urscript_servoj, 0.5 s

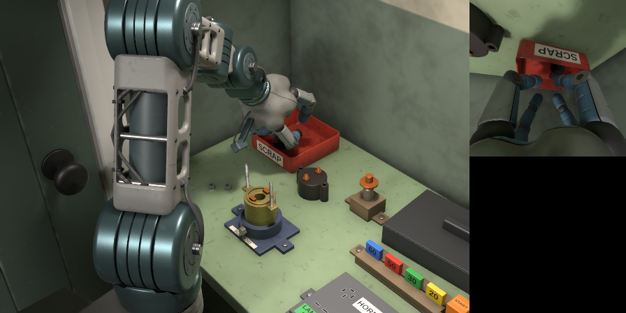R joints -7 -32 18 117 14 8 -29, 664 267 72, 61 18 -77, 32 83 45, 35, tips 0 -27 157, 27 0 157, 0 27 157, -27 0 157. Torso joints 538. Camera -18 -542 767, 45 67 -59, 80 -60 -7
servoj([-0.1189, -0.5580, 0.3142, 2.0343, 0.2480, 0.1349, -0.5109])
rq_move(199)
set_thumb([0.000, -0.027, 0.157])
set_index([0.027, 0.000, 0.157])
set_middle([0.000, 0.027, 0.157])
set_ring([-0.027, 0.000, 0.157])
set_torso([0.538])

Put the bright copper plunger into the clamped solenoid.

servoj([-0.1241, -0.5060, 0.2056, 1.8454, 0.2048, 0.5709, -0.5853])
set_middle([0.000, 0.028, 0.157])
